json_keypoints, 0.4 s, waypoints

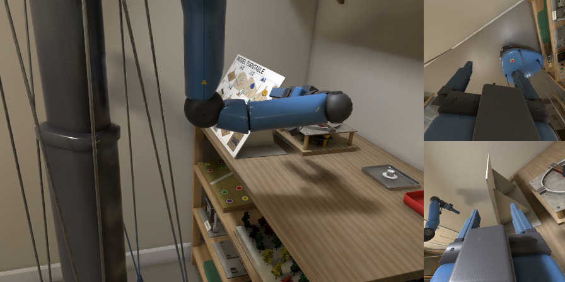R 362 -343 1073, 68 71 -18, 56 -66 -50, 70. L 338 416 974, 0 0 -100, 0 -100 0, 94. Base. Camera -678 -551 1367, 85 36 -39, 40 -92 4
{"right": {"points": [280.1, -428.4, 1095.3, 336.4, -313.3, 1095.5, 386.7, -373.0, 1050.8]}, "left": {"points": [337.7, 416.0, 1094.2, 337.7, 359.2, 974.1, 337.7, 473.2, 974.3]}, "base": [0.0, 0.0, 0.000]}

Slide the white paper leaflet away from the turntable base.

{"right": {"points": [295.9, -407.3, 1090.1, 359.5, -300.8, 1083.9, 395.3, -343.3, 1052.1]}, "left": {"points": [337.8, 416.1, 1094.1, 337.8, 359.3, 974.0, 337.8, 473.3, 974.2]}, "base": [-0.1, 0.0, 0.000]}
